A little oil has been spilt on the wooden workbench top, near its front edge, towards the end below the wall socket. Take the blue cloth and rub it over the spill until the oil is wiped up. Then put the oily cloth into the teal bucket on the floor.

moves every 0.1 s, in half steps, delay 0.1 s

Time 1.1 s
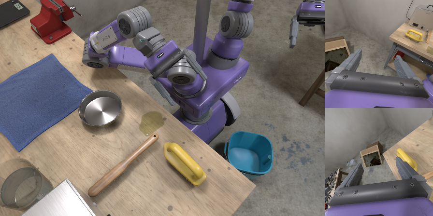C557 R513631346560543433420540455094e435659414 L607637389482545412403509524094e591611511

hold
R491500502503506500500
R476500506504514502500
R460498509508524503500
R446498511512530505500
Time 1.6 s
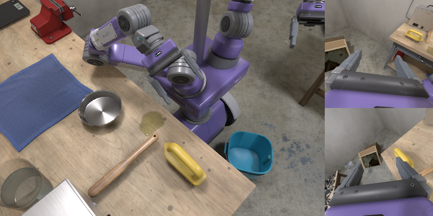C557 R507630347550548428415541468094e436657419 L607637389482545412403509524094e591611511

R440498513514534504500
R438498515514536504500
R438498515515536505500
R438498515515536505500
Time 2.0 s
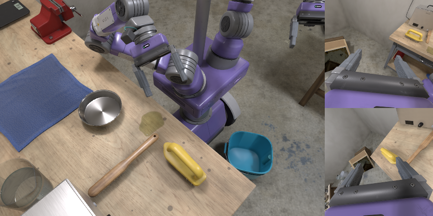C557 R495630350532556423409541492094e439652430 L607637389482545412403509524094e591611511

R438500515512536505500
R437500516512536505500
R438498518514536504500
R438498518515536505500
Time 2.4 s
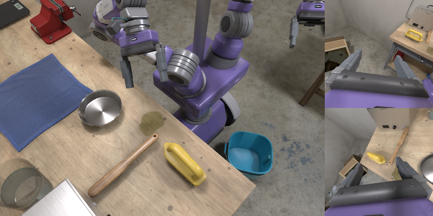C557 R482630354509564424409537520094e444646439 L607637389482545412403509524094e591611511

R439502519515536505500
R439504522515534505500
R439506522512534505500
R441508523512536505500
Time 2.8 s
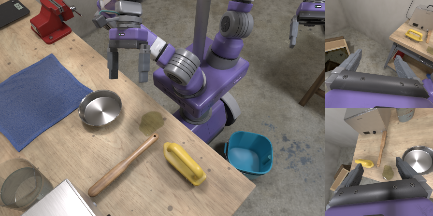C557 R467631359485573433419530550094e450641445 L607637389482545412403509524094e591611511

R442508525514536504500
R442510528515536505500
R439516530514534506500
R434518534512534505500e532482530
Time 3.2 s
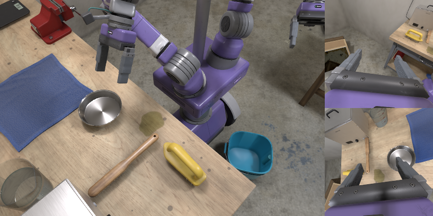C557 R456633364468578445432521570094e455636450 L608637389482545412403509524094e591611511

R425526542511530503500e535490539
R416534550511526503500e519510539
R410544556508524503500
R412548557508522503500
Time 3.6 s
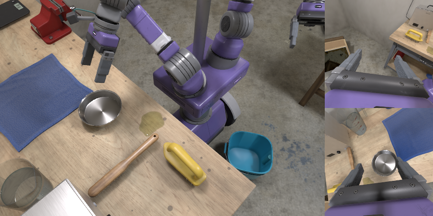C557 R438640374457580459447514584094e460638458 L607637389482545412403509524094e591611511

R416552559508522503500e526518544
R420556561508522503500e529516544
R421558562508520503500
R421560562508520503500
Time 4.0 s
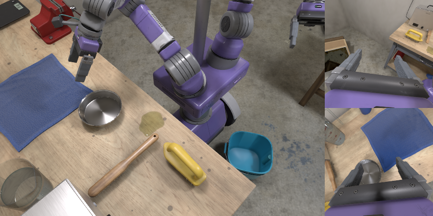C557 R418654389449582473463507592094e464643467 L607637389482545412403509524094e591611511

R421560562508520503500e518514527
R423558561508520503500e523504523
R433550554507518502500
R448540541505514503500e508502509
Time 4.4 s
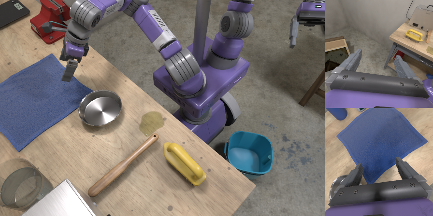C557 R404665400445582484474502597094e467646471 L608637389482545412403509524094e591611511

R469522525504510502500e508494503
R490508509e506494500
hold
hold
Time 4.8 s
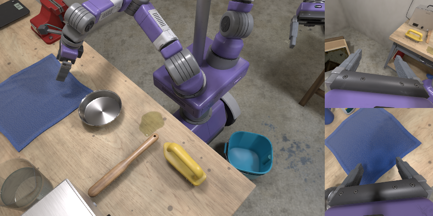C557 R400668403444582488479500598094e468645472 L607637389482545412403509524094e591611511

R499502499
R487512498
R473526494e496498496
R459540493e495492491
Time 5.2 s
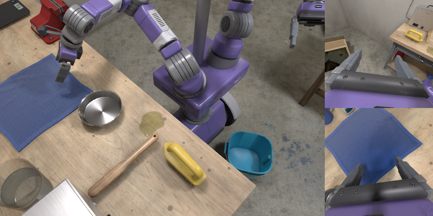C557 R397671403444582488479500598094e467645471 L607637389482545412403509524094e591611511

R454546493
R459544493
R473542494e490506495
R487534498e506490498
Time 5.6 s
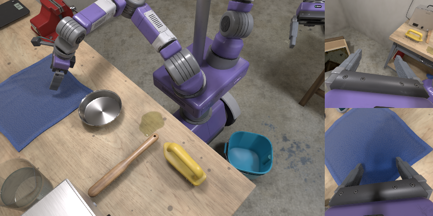C557 R389680401444582488479500598094e464646469 L607637389482545412403509524094e591611511

R497528500e508492500
R500516500e503500503
Re501502504
R500502500
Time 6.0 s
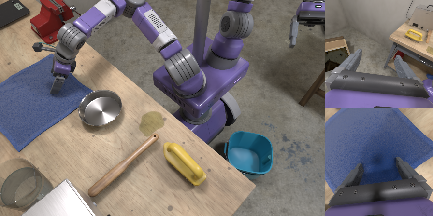C557 R389684401444582488479500598094e465645469 L608636389482545412403509524094e591611511

hold
R500502500500500500490
R500502500500500500490
R500502500500500500490
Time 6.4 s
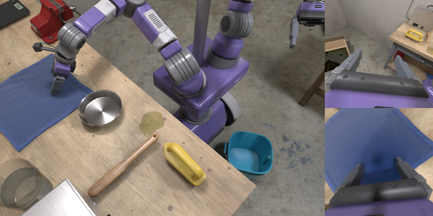C557 R389684401444582488479500598094e465645469 L608637389482545412403509524094e591611511

hold
R500502500500500500490
R499502501500500500490
R499502501500500500490
